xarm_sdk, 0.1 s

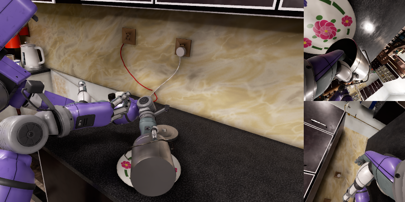R 468 -44 391, 8 99 13, 97 -5 -25, 96, tips 15 -12 123, 21 106 124, 4 106 125, -13 107 122. L 613 39 182, 2 -93 37, 0 37 93, 0, tips 16 -40 124, 21 -52 125, 4 -53 125, -12 -53 120. Camera 549 -580 599, 7 91 -40, 100 -6 5
right.set_servo_cartesian([468.1, -43.9, 391.2, -62.2, -73.9, -31.7])
right.set_gripper_position(850)
right.move_thumb(14.9, -12.0, 123.1)
right.move_index(21.1, 105.6, 124.2)
right.move_middle(3.9, 106.3, 125.3)
right.move_ring(-12.6, 106.7, 121.6)
left.set_servo_cartesian([612.6, 39.2, 182.3, 68.6, 0.2, 1.3])
left.set_gripper_position(0)
left.move_thumb(15.9, -40.0, 123.9)
left.move_index(21.5, -52.1, 125.5)
left.move_middle(3.6, -53.1, 125.1)
left.move_ring(-11.8, -52.9, 119.8)

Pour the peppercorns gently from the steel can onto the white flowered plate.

right.set_servo_cartesian([467.9, -43.8, 391.3, -62.1, -73.9, -31.7])
left.set_servo_cartesian([612.1, 45.4, 181.2, 65.4, 0.4, 1.3])
left.move_thumb(20.8, -69.5, 109.3)
left.move_index(19.5, -32.0, 115.6)
left.move_middle(4.5, -46.9, 122.9)
left.move_ring(-11.6, -50.8, 119.0)
